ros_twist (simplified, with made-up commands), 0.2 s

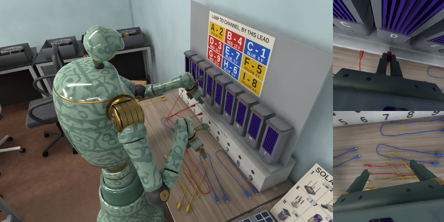R 360 -273 152, 37 1 -93, 0 -100 -1, 110. L 605 2 180, 49 -9 -87, -17 -98 0, 11. Base. Camera -108 -829 981, 38 68 -63, 85 -53 -6

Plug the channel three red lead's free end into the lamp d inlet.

right_twist: {linear: {x: 0.000, y: 0.000, z: 0.000}, angular: {x: 0.00, y: 0.00, z: 0.00}}
right_gripper: {position: 0.110}
left_twist: {linear: {x: 0.039, y: -0.006, z: -0.001}, angular: {x: 0.01, y: 0.00, z: 0.02}}
left_gripper: {position: 0.005}
cmd_vel: {linear: {x: 0.000, y: 0.000}, angular: {z: 0.00}}
